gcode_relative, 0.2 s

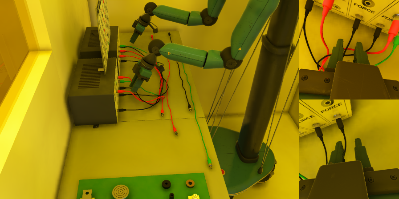R 586 -357 91, 50 -10 -86, -19 -98 0, 24. L 589 131 91, 50 9 -86, 18 -98 0, 24. Base. Camera 561 1235 895, -3 -78 -62, -100 6 -2

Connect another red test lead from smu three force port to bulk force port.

T1 G91 G1 X-17.1 Y-12.9 Z2.6 A0.0 B0.3 C-7.9 S24.4
T2 G91 G1 X-17.4 Y3.2 Z2.5 A-0.1 B0.1 C7.9 S24.3
